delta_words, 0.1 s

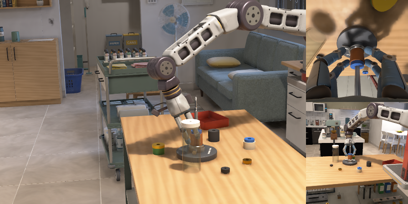R 112 495 1601, 37 93 3, -9 0 100, 44, tips 18 -34 147, 18 26 147, -18 26 147, -18 -26 147. Camera 572, -1 23 97, 100 3 0

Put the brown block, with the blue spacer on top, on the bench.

R down 4 tipaway 0 close 19t500511500i500492500m500494500r500506500
